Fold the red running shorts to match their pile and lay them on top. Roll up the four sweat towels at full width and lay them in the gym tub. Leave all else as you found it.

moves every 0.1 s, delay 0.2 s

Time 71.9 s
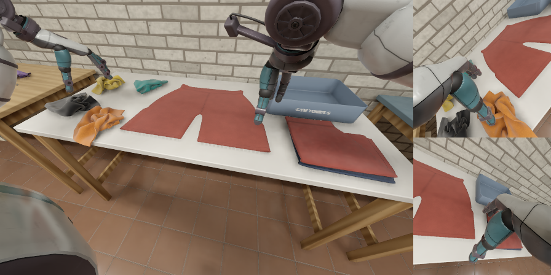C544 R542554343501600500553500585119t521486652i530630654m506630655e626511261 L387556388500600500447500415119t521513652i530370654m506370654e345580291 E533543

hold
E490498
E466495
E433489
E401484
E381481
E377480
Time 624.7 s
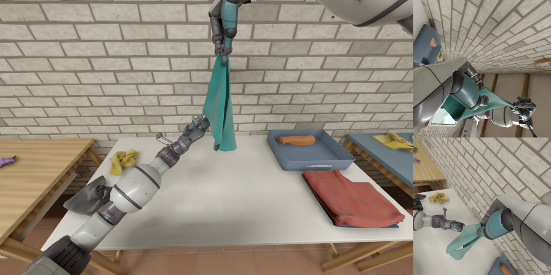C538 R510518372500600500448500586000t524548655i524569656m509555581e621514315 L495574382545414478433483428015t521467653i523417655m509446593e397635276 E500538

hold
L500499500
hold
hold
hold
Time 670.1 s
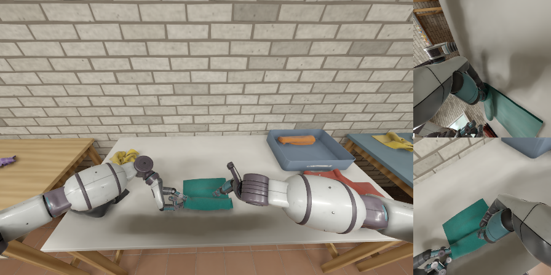C538 R511652346432573508554542573000t521543653i524573655m509554593e642593286 L470668344590541510510457590000t517453653i525433654m509444581e360600277 E500538

R482510498514478489500e491501511
R485512499512481491500e493500509
R487513499509485494500e495502505
R491512499505491498500
R495511499503495500500
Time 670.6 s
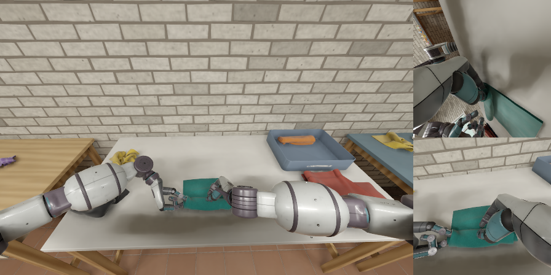C538 R502657345446584505527511596000t521543653i524573655m509554593e636594291 L470668343590541510510457590000t517453653i525433654m509444581e360600277 E500538

hold
R500501500
hold
hold
R500501500
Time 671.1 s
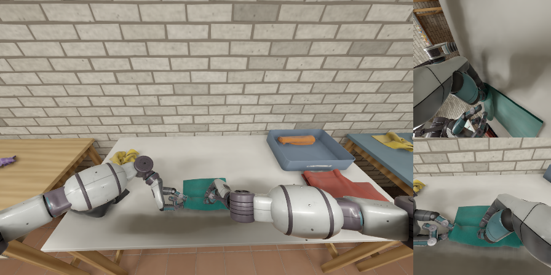C538 R500661345447585505517505598000t521543653i524573655m509554593e635596291 L470668344590541510510457590000t517453653i525433654m509444581e360600277 E500538

R500502500
R500504500
R500505500
R500505500
R500504500
R500504500
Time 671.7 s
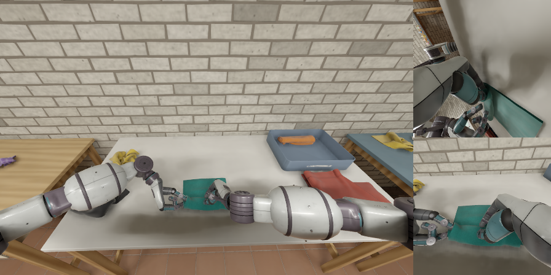C538 R500663345447585505517506598000t521543653i524573655m509554593e635597291 L470668344590541510510457590000t517453653i525433654m509444581e360600277 E500538

R500505500
R500505501
R500504501
R500504500
R500505499
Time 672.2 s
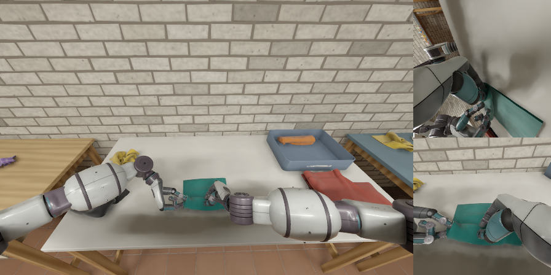C538 R500665345447585505517506598000t521543653i524573655m509554593e635598290 L470668344590541510510457590000t517453653i525433654m509444581e360600277 E500538

R500505500
R500500500
hold
hold
hold
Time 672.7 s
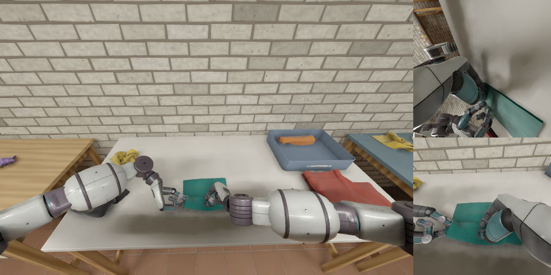C538 R500667345447585505517505598000t521543653i524572655m509554593e635599290 L470668344590541510510457590000t517453653i525433654m509444581e360600277 E500538

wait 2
Ri500502501
Lt505496499i500501500m500501501
Lt505500500i500498501m500500502
Lt504504500i499494501m500501509
Lt503504501i499494501m500501506
Ri499501500 Lt502505501i499494501m500500508
Lt502504501i499495501m500500505
Lt501504501i499494501
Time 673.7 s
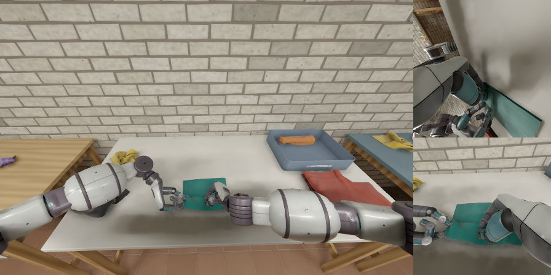C538 R500667345447585505517505598000t521544653i524574656m509554593e635599290 L470668344590541510510457590000t520455653i524430654m509446588e360600277 E500538

Ri500501500 Lt501505501
L499500500i499494501
L497500500
L495499500t500506501i499494501
Ri499501500 L493499500t499506501
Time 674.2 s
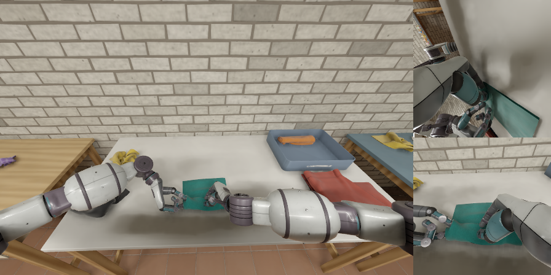C538 R500667345447585505517505598000t521543653i524573655m509554593e635599290 L469668344590541510510457590000t522456653i524427654m509446593e360600276 E500538

L491499500
L490499500i499495501
L488499500
L487499500t500501500i500498501
L487499500t500493499i501506499m500500498
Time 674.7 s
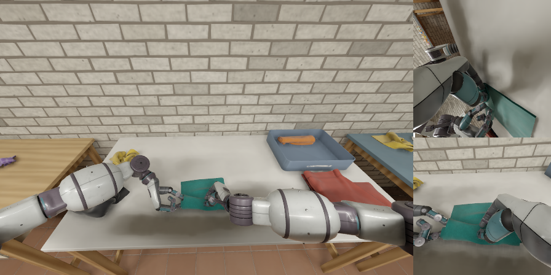C538 R500667345447585505517506598000t521543653i524574655m509554593e635599290 L465667343591541510510457590003t522459653i524424655m509446593e359599275 E500538

L488499500t500491498i501508498m500501496
L489499500t500499500i500502500m500500501
L490499501
L493499501
L497499500
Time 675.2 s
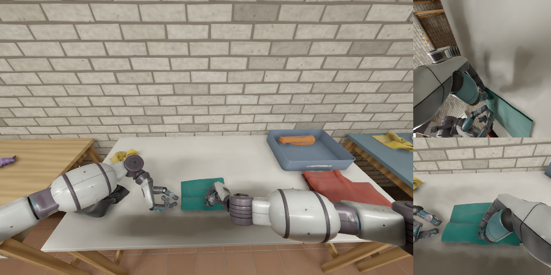C538 R500667345447585505517506598000t521543653i524574655m509554593e635599290 L458666343591541510510457590000t521456653i524427655m509446592e356597272 E500538

hold
hold
R500499500i500500499 L500499500501501500500
R500495500500500499500 L498488502508504501500
R500491500 L496478504516507502500
R500489500500500499500i500500501 L497476505520509503500
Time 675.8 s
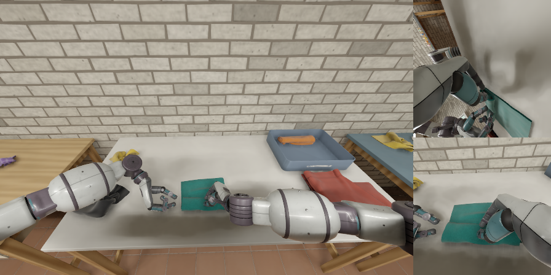C538 R500667345447585505517506598000t521543653i524574655m509554593e635599290 L457666343591541510510457590001t521457653i524426655m509446593e355596272 E500538

R502490500 L499482503520510504500
R502489501500499499500 L500486504519509504500
R502489501500499498500 L500487506519508504500
R503490502500499497500 L501489507520508505500
R504491504500499497500e502489506 L501490507520508505500e494489498
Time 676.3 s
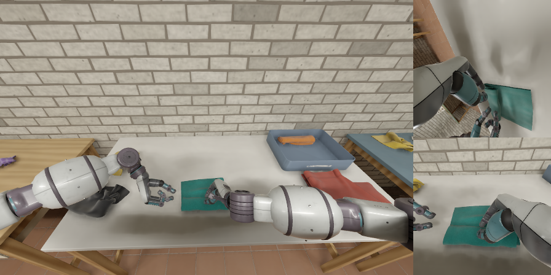C538 R500661345449586504517505598000t521543653i524574655m509554593e635596291 L456655346589544510528429565001t521457653i524426655m509446593e349588269 E500538

R505491506500498497500 L501491507519508505500e495489499
R506491507500498497500 L502492507518509506500
R506491508500498497500 L502493507518509507500
R506491508501497496500 L502494507519509507500
R507492510501497495500 L501494508519510507500
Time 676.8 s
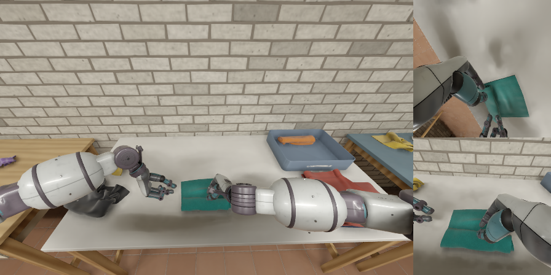C538 R503656347453588504515504599000t521543653i524574655m509554593e636592293 L457651350586549511543416534001t521457653i524426655m509446593e348584268 E500538

R508493511500497495500 L501495508518511507500
R507493512501497495500 L502496509517511508500
R507494512501496495500 L503496509517512509500
R506496511500496496500e500488506 L505496510518514510500
R506496511501497496500e499488507 L505496510518515511500
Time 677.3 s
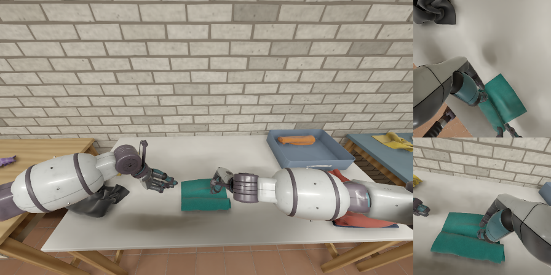C538 R507652353460592503510501600000t521543653i524574655m509554593e637586296 L457648354581557512558419495001t521457653i524426655m509446593e347583268 E500538

R505498511501497495500 L505496510517516512500
R504498511500496495500 L505496511516516512500
R504498511500496495500 L506496511515517513500e506497511
R504498511501496495500 L507498510514518513500
R504499511501496495500 L507497511513518513500
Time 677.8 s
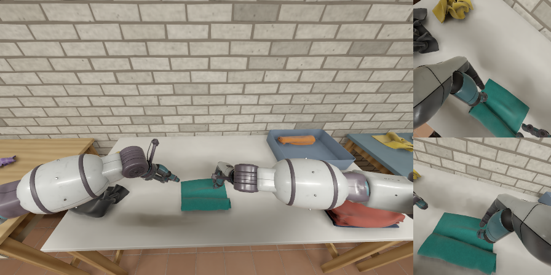C538 R510650358468595501503500600000t521543653i524574655m509554593e637580299 L459646360570570510566441454001t521457653i524426655m509446593e349583272 E500538

R503499510501496495500 L507499510512518513500
R503498511501496495500 L507498509510517513500
R503499511500496495500 L507499509509516513500
R503499512500496495500 L507499508508516512500e506495513
R503500512501496495500 L508500507507517512500
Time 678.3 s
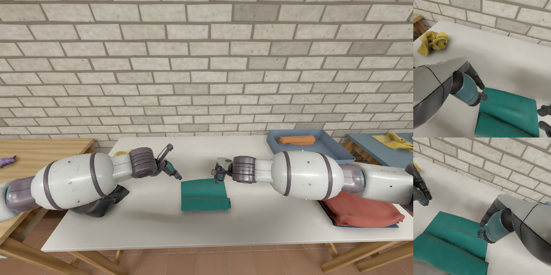C538 R512650365477597501495498600000t521543653i524574655m509554593e635577302 L462646365553585505556470422001t521457653i524426655m509446593e352582278 E500538

R503499512501495495500 L507501507506517513500
R502498512501495495500e495489508 L507501507505516513500
R502499512500495495500 L508502507504516513500
R502499512500495494500 L509503507504516513500
R502501512500495494500 L509504506503515513500
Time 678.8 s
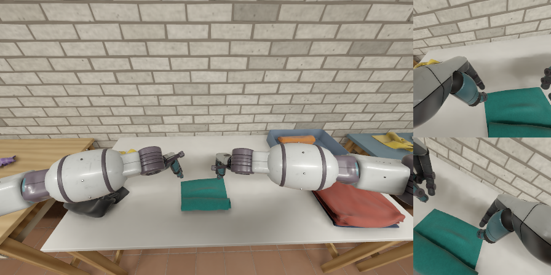C538 R514649371487599500486498599000t521543653i524574655m509554593e632573306 L465646369532595502533491406001t521457653i524426655m509446593e356580285 E500538

R501499513501495494500 L509503506502515513500
R501499513500495494500 L509504505501515514500e514492519
R501500512500495495500 L509505504501513513500
R501500508500497497500 L506503503501508508500
R500500502500499499500
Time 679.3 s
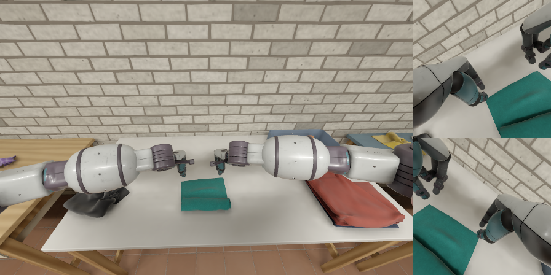C538 R515649378499600500476500597000t521543653i524574655m509554593e628568312 L469649373505600500503500400001t521457653i524426655m509446593e364577297 E500538

hold
hold
hold
hold
Lt500502500i500497500
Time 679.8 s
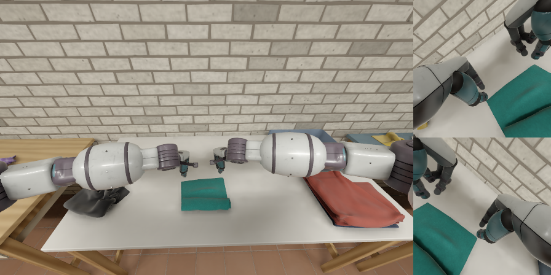C538 R515649380500600500474500597000t521543653i524574655m509554593e627568312 L469649373500600500498500400001t521457653i524426655m509446593e365577298 E500538

Lt499513503i500483503m499499512
Lt499530503i502464502m498484539
Lt500543500i503461500m497450556
Lt502536498i506463496m498435546
Lt501525497m499448521
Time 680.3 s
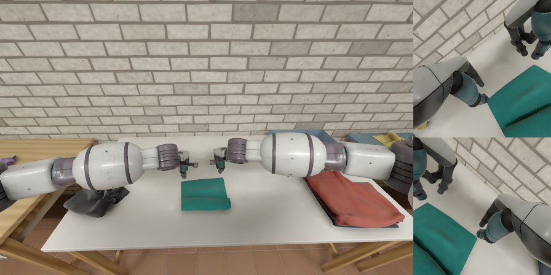C538 R515649380500600500474500597000t521543653i524574655m509554593e627568312 L469649373500600500498500400024t521471656i524408658m508444610e365577297 E500538

Lt501513497i503488497m500475503
Lt500508498m500485499
hold
hold
Rt500495501i500507502m499500504
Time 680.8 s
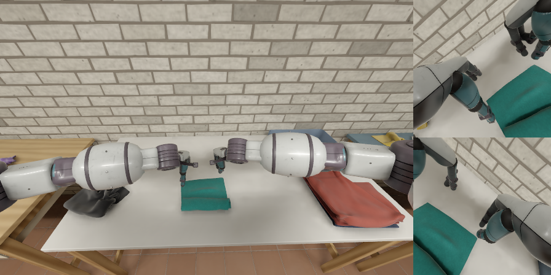C538 R515649380500600500474500597000t521543653i524574655m509554593e627568312 L469649373500600500498500400119t522512652i530371654m506374655e365577297 E500538

Rt500480503i500523503m499505523
Rt500462502i502535502m497531550
Rt501458499i504536499m497560554
Rt501466497i506532496m498568535
Ri504522496m500547511
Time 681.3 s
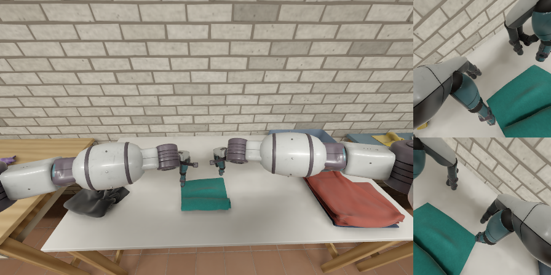C538 R515649380500600500474500597033t521525656i524595658m507560620e627568312 L469649373500600500498500400119t522513652i530370654m505370654e365577297 E500538

Rt500489497i502511497
Rt500494498i501504499m501507499
hold
hold
R500502500t500502501i500499500m500497500 L500502500t499497501i500503501m500503500
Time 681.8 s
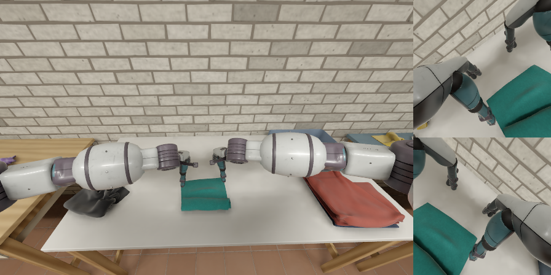C538 R515649380500600500474500597118t522489652i530626655m505629655e627568312 L469649373500600500498500400119t522513652i530370654m505370654e365577297 E500538

R500505500t499505501m500498500 L500505500499500501500t499494501i500502500m500502500
R500507500i500496500m500495500 L500506500i500504501m500505500
R500506500t500506501i500502499m500499500 L500506500500500500500t500495500i500505500m500506500
R500505500t500515503i500497501m500495501 L500506500t500496500i500506500
R500505500t500503500i500506498m500497500 L500506499i500505500m500506500
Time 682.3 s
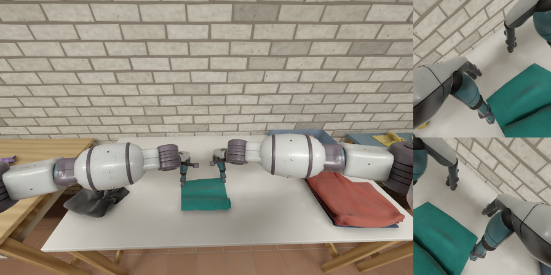C538 R515651379500600500474500597112t521491653i530621656m506627654e627569312 L469651373500600499498499400116t521509653i530373654m506373654e366578298 E500538

R500505500t500502499i500503498m500495500 L500505500i500505500m500506500
R501506500i500499498m500495500 L500505500t500498500i500506500m500505500
R501506500t500502499i500497498m500495500 L500505500t500495499i500506500m500505500
R500506500t500505500m500494500e499499501 L500506500499500500500t500493499i500505500m500505500
R499505500t500506500i500496499 L500506500t500496500i500505500m500505500
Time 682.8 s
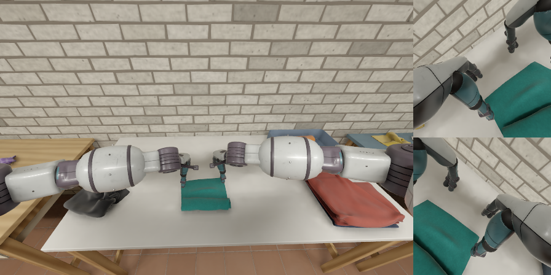C538 R515654380500600500474500597101t521498653i530619657m506621655e627571312 L469654373500600500498500400100t521503654i530383654m506382654e366579297 E500538

R500505501t500506500m500494500 L500505500t500495500i500505500m500505500
R501507499499500500500t500505500i500496500m500495500 L499506500t500495500i500505500m500505500
R500506500t500505500i500495500m500494500 L500505500t500494500i500505500m500505500
R500505500t500505500m500495500 L500505500t500495500i500505500m500505500
R500505500t500505500i500495500m500494500 L500506500t500495500i500506500m500505500
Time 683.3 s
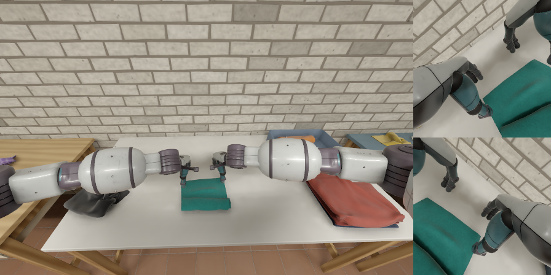C538 R515657380500600499474501597086t521506653i530612655m506612655e626571312 L469657373500600499498499400085t521496653i529391654m506390654e366581297 E500538

R500506500t500505500i500496500m500495500 L500506500t500496500i500505500m500505500
R500506500t500505500i500495500m499494500 L500505500t500495500i500505500m500505500e501499502
R500505500t500504500i500493500m499495500 L500505500t500496500i500505500m500505500
R500505500t500505500m500494500 L500505501t500495500i500505500m500505500
R500506500i500495500m500495500 L500506500499500500500t500493500i500505500m500505500
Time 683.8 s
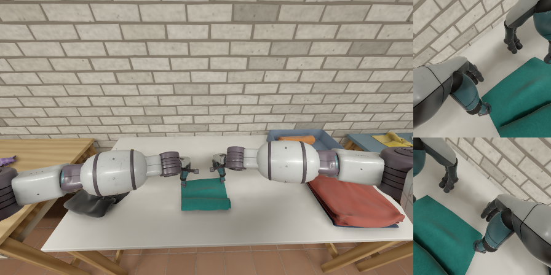C538 R515660380500600499474501597071t521513653i530605655m506604655e626573312 L469660373500600499498499400070t521488653i529399654m506398654e367581297 E500538

R500506500t500505500i500494500m500494500 L499506500t500495500i500505500m500505500
R500506500t500507500m500495500 L499505500t500493500i500505500m500505500
R500505500t500505500i500494500m500495500 L500505500i501505500m500505500
R500505500t500506500i500495500m500495500 L501505500t500493500i501505500m500505500
R500505500i500494500m500495500 L500505500i500504500m500505500
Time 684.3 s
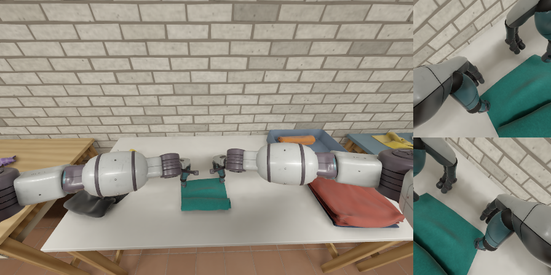C538 R516663380500600499474501597055t521520653i529596655m506595655e625575312 L469663373500600498498498400054t521480653i529407654m506405654e367582297 E500538

R500505500i500494500m500495500 L500504500t500496500i500504500m500505500
R500503500t500503500i500494500m500495500 L500503500t500496500i500503500m500505500
Rt500503500 L500502500t500496500m500503500
Rt500504500 Li500502500m500501500
R500501500499500500500t500501500i500498500 Lt501489498i500508499m500503499
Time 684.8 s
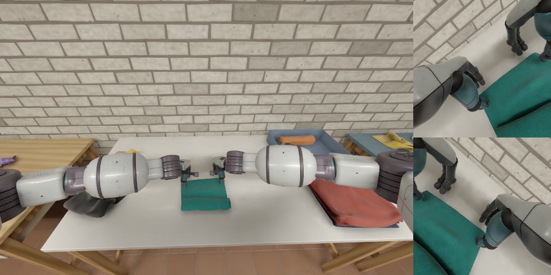C538 R515665379500600499474501597040t521527653i529586655m506587655e625576311 L469665373500600498498498400038t521472653i530414654m506414654e368584297 E500538

Rt500507499i500495499m500497499 Lt500499500i499500500m500499500
Rt500501500i501500500m500499500 Li500498500m500500501
Rt500501500 Lm500499501
R500501500i500503500m500501500 L501503500
R500503500m500501500 L501505500500499500500
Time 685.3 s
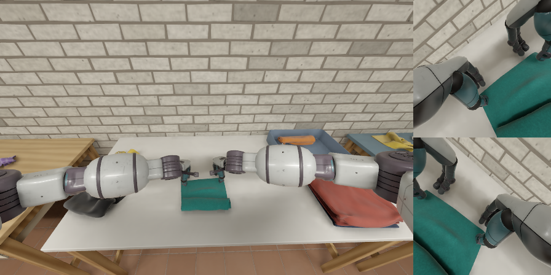C538 R515666380500600498474502597031t522532653i530582654m506584654e625576311 L469665373500600498498498400032t522468653i530416654m506415654e368584297 E500538

R500505500e499499501 L501506500
R500506500 L500505500
R500505500 L500505500
R500505499 L500506500
R500504500 L500504500
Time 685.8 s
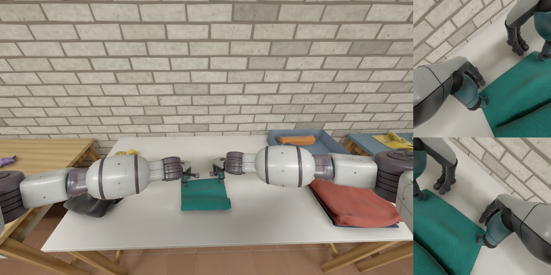C538 R516668380500600498474502597034t521531653i530585654m506585654e624576312 L469668373500600498499498400034t521469653i530415654m506415655e368585297 E500538

R500504500 L500503500
R500503500 L500503500
R500503500 L500504500
R500500500 L500500500
hold
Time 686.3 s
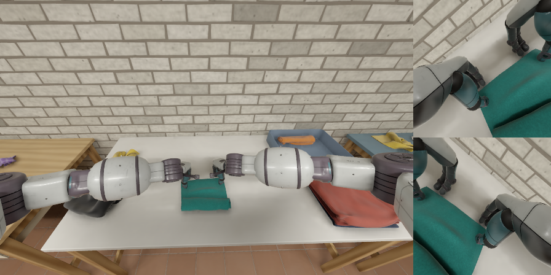C538 R515670380500600498474502597034t521531653i530585654m506585654e624578312 L469670374500600498499498400034t521470653i530415654m506415655e369586297 E500538

hold
hold
Rt500499501
Lt500499500
hold
R500502500 L500502500
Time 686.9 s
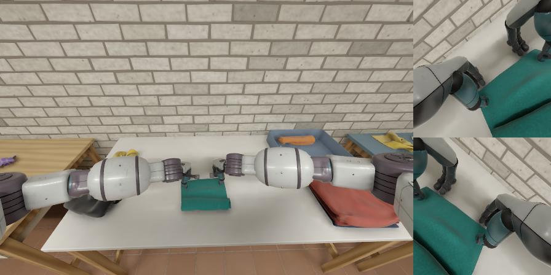C538 R515670380500600498474502597034t521531653i530585654m506585654e624578312 L469670373500600498499498400034t521469653i530415654m506415655e369586297 E500538

R500503500 L500503500t501500500
hold
Rt500503500i500499500m500498500 Lt500497500i500501500m500503500
R501503501i500501500m501500500 Lt500499500i500499500m500501500
Rt501510498i500495499m500497499 Lt501490498i500505499m500503499
Rt500502499i500499500m500498500 Lt500498500i500501500m500502500
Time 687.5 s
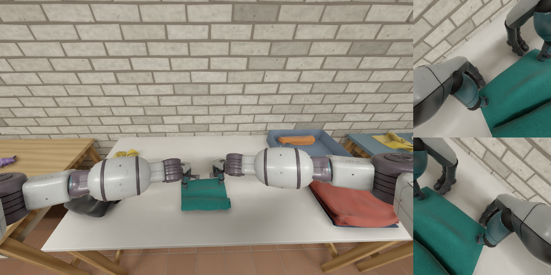C538 R515670380500600498474502597033t521532654i530585654m506584654e624578312 L469670374500600498499498400033t521469653i530415654m506416655e369587297 E500538

Rt500503499m499500500 L500503501i500499500m500501500
Rt501508498i500497499m500498499 Lt501492498i500504499m500504499
R500503501t502516496i500492498m500496499 Lt502482495i500511497m500507497
Rt502518495i500490497m500495498 L499503500t502481494i500512497
Rt501511497m500496499 Lt501489497i500507499m500504499
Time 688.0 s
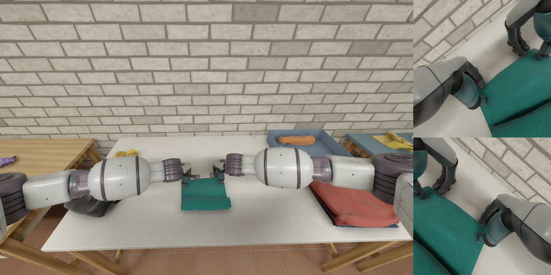C538 R516670380500600498474502597022t522539652i530581653m506582653e624578312 L470670374500600498499498400022t521462652i530419653m506420654e369587297 E500538

R500502501t500503500i500498500m500498500 L500502501t500500501i500500501m500501501
R500502500t499496502i500502501m500500501 L500502500t499505502i500498501m500500501
Rt499494503i500503502 Lt499506502i500497501m500500501
R501503500t499493503m500501501 L500504500t499507503
R501504500t499493502i500503501 L500504500t499507503i500497502m500499501
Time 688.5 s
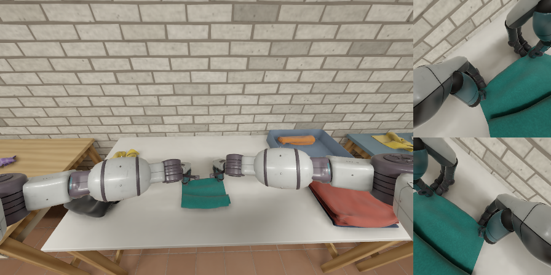C538 R515671380500600498474502597006t523551649i530575652m506578653e624579312 L469670374500600498499498400005t522451649i530426652m506425653e369587297 E500538

R501504500500500499500t499494502m500500501 Lt500507503i500496502
Rt499494502i500503501 Li500497501
Rt499494502i500502501 Li500498501
Rt499494502 Lt500506502
Rm500498500 L500504500t500505502i500499501m500501501
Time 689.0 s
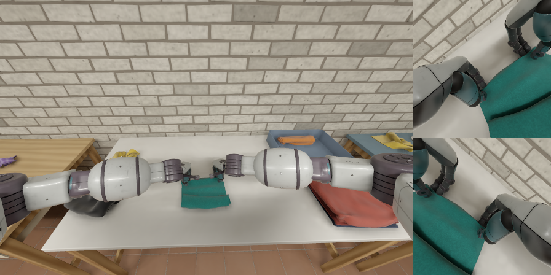C538 R515670380501600499474501597011t522546651i530578654m506578654e624579312 L469670374500600498499498400010t522454651i530424654m506424654e369587297 E500538

R501504500i500498501m500497500 Lm500499500
R501503500 L500504500t501495499i500505499m500503499
Rt500496501i500501500m500501500 Lt501487496i500510497m500506498
Rt501508498i500494498m500497499 L499503500
Rt502517495i500489496m500494498 Lt501492497m500503499
Rt503523492i500485495m501491497 Lt501489496i499508497m500503499
Rt503523490i500485494m501492496 L500503500t503479491i499515494m500506497
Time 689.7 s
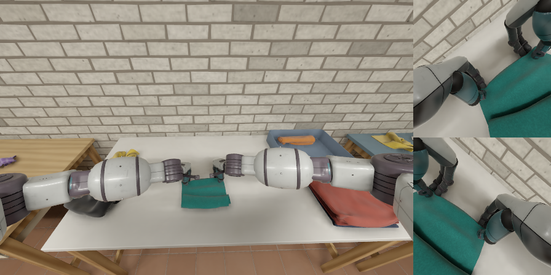C538 R516670380501600499474502597011t522545652i530576654m506576654e624578312 L469670374500600498499498400001t522450651i530428653m506428653e369587297 E500538

Rt503523490m500493497
hold
R499503501t502521491m500494498 L500504501t503480492i500514495
R499504501t502520492i499485495 Lt502481493m501505499
R500504500t502518492i499486495 Lt502483494i500513496m501504499
Rt502517494i499487496m500495499 Lt502484494
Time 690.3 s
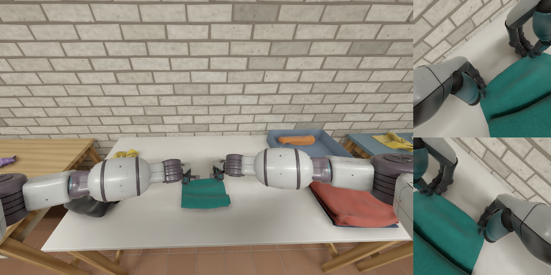C538 R516670380501600499474502597000t523552650i531572653m506570652e623579312 L469670374500600498499498400000t522449650i530428653m506430652e369587297 E500538

Rt502521491i499484494m500494498 Lt502479491i499516494m500506497
Rt503524489i499483493m501493497 Lt503476490i499518493m500508497
Rt503525489i499482493m501492497 Lt503475489
Li499519493
R500504500
Lm500508497
Ri498481493 L499504500t503474489i500519492
hold
Li500520492
Rt503526489 Lm501508496
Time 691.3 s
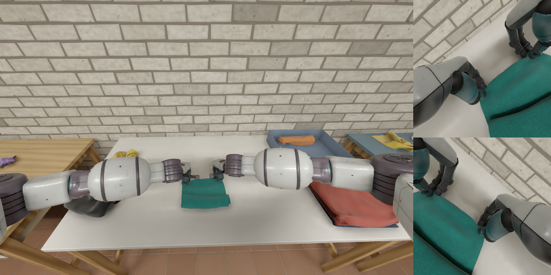C538 R515670380501600499474501597000t522552651i530572654m506569653e624579312 L469670374500600498499498400000t522449651i529429654m506432653e369587297 E500538

R501502500500500500500m500492496 L500503500t503474488
R501499500 L500501499
R501495499i500480492 L500498499
R500490498 L500495499501501500500
R500485496501500500500 L500491497
R500483493502500501500 L500488495502500500500
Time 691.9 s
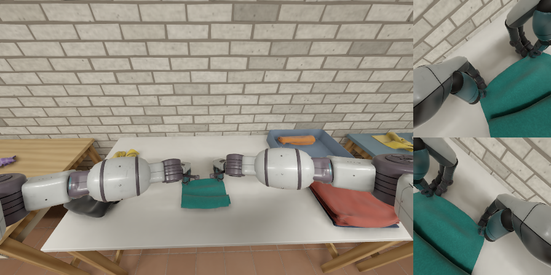C538 R516669379501600499474501597000t522552651i529573654m505569653e624578311 L469670373500600498499498400000t522448651i530429654m506432653e369587296 E500538

R500483491502501501500 L500487494503500500500
R501483490503501501500e508493496 L500488492503501500500
R500484489504500501500 L500488491503501500500
R500485487504500501500 L500489490504500500500
R501486486504501501500 L501490489505500500500e494496495
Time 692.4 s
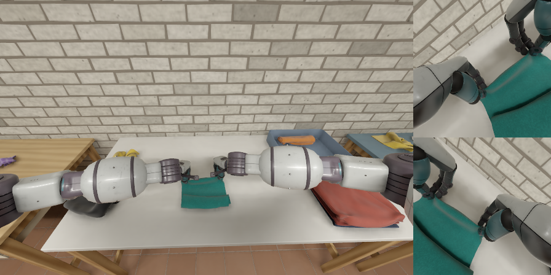C538 R516660376499600503475497597000t522552651i529573654m505569653e628575309 L469663371500600503498503400000t522448651i530429654m506432653e366585294 E500538

R501487485505501501500 L500491488505501500500
R501489483505500501500 L500491487505501500500
R501491481505500501500 L500494485505500500500
R500492481505501501500 L501494486506500500500
R500494480506501501500i500479492e507504491 L500495486506501500500
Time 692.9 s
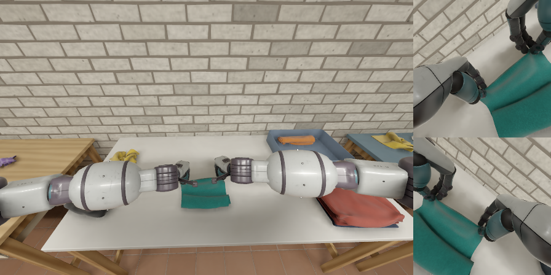C538 R516652368497599512475488596000t522552651i529573654m505569653e633575305 L470658365500599512497512401000t522448651i530428654m506432653e362584291 E500538

R501497480506500501500e507505490 L500498485506501499500
R501498479506500501500t503526488e507507490 L500499484506501499500
R501500479506501502500m501491496 L501500483506501500500
R501500479506501502500 L501500484506500500500
R501502479506501501500 L500502485507500500500t503474488
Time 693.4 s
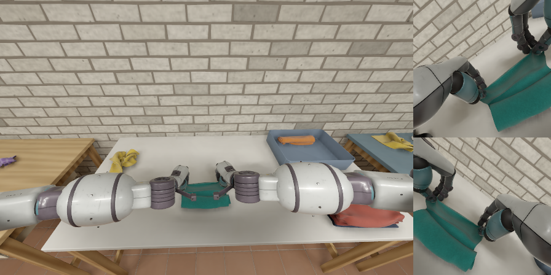C538 R517649358494597523477476594000t522552651i530573654m505569653e638578299 L470655358501597523496523403000t522448651i530428654m506432653e359587286 E500538

R500505479506501501500 L500504485507501500500e496506490
R500508480507501501500 L500506485507501499500e497507491
R501509481507501501500e502513490 L500507486507500499500
R501512481507500501500e502514489 L500510486506500500500
R501512483507500501500e501515488 L500508488507501500500
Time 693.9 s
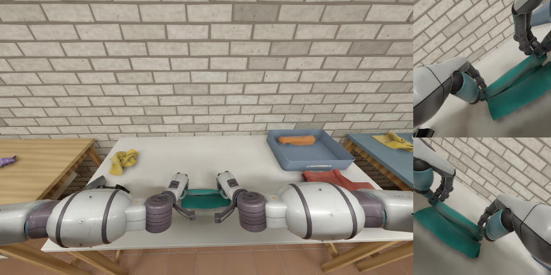C538 R517650348492593535479464591000t522552651i530573655m506569653e640585293 L471655350502593536495536407000t522448651i530428654m506432653e357591280 E500538

R501516483507500502500e500518488 L500512488507501499500
R501517486508501502500e499519488 L500512489508500499500
R501519488509501501500e498519488 L500513491509500499500
R500519489509500502500e497519488 L500513492510500499500
R500518489507500502500e497516490 L500512493507500499500
